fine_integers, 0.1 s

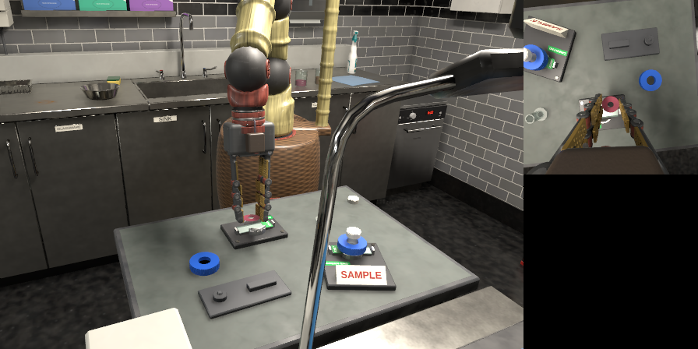R 647 -77 79, 17 3 -98, 31 -95 2, 34. Base. Camera 1378 -98 486, -91 5 -41, 4 100 3
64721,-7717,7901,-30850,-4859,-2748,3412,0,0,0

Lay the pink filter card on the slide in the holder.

62066,-6953,6880,-29967,-5462,-662,3209,2,2,0
